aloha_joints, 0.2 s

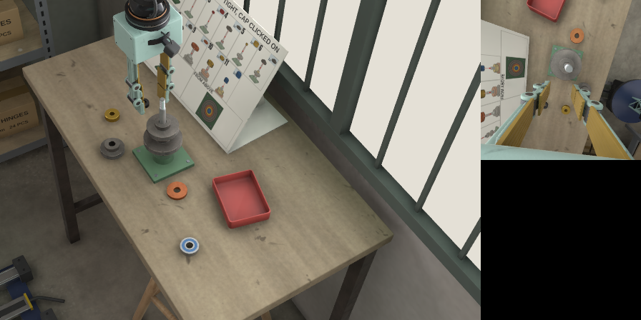R joints 14 43 94 1 43 -109, 835 -203 164, 1 1 -100, -100 -7 -1, 51. Torso joints 161. Camera 309 -1225 1379, 39 49 -78, 84 -54 7
[0.251, 0.747, 1.645, 0.015, 0.742, -1.905, 0.29, 0.161]

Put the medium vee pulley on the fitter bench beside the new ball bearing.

[0.294, 0.755, 1.614, 0.001, 0.771, -1.937, 0.29, 0.161]
